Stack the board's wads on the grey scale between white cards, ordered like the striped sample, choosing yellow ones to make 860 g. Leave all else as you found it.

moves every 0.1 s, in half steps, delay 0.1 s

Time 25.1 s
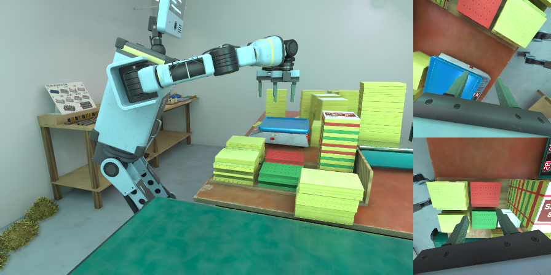C515 R586534526500600498599500488061e516491493 L580534577501600502401500512060e514491623

B564494463
B560494465
B556495468
B552495470
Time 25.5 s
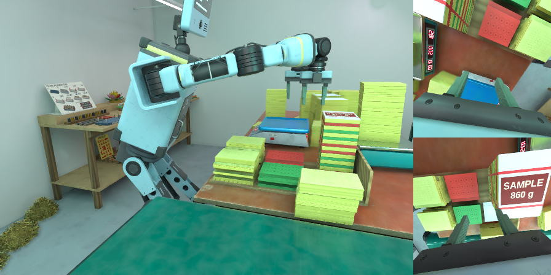C515 R608535505500600498597500477061e535491480 L609535557501600502403500523060e548491609

B546496473
B542496476
B537497479
L498498500 B531497482
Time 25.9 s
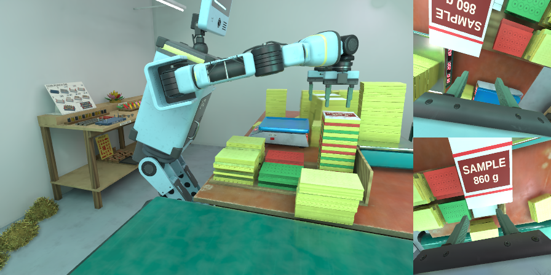C515 R623535488499600498595500469061e549491469 L627535540501600502405500531060e573491596

B525498485
B519499489
B512499493
B505500497
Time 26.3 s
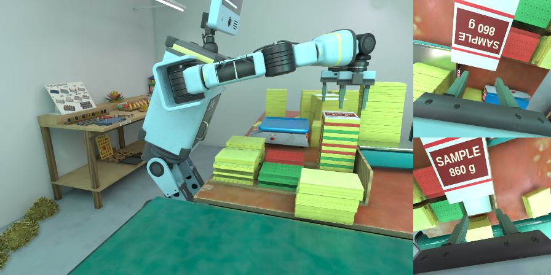C515 R630535479499600498594500465061e556491462 L637535530501600502406500535060e586491587

hold
hold
hold
hold
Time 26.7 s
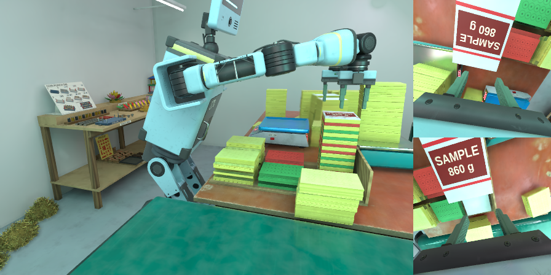C515 R630534479500600498594500465061e557491461 L637534530501600502406500535060e587491587

hold
hold
hold
hold
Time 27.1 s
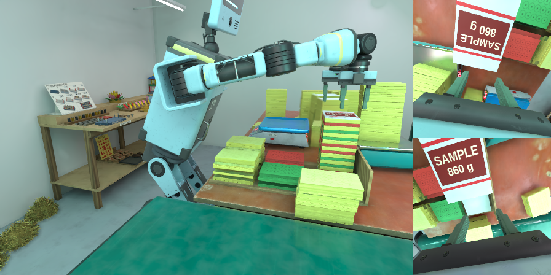C515 R630535478499600498594500465061e557491461 L637535530501600502406500535060e587491587

hold
R506528512 L504520510
R508556522500498500500 L506540520
R508568518 L504554518
R504562506 L502556508
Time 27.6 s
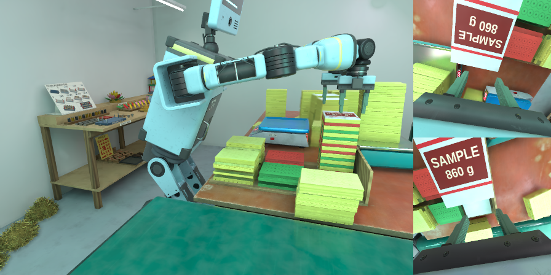C515 R631541481499600498594500466061e558495462 L637539532501600502406500535060e589493590

R500550500 L500548500
R500536500 L498536496
R504518512 L496518490
R506506520 L492506482
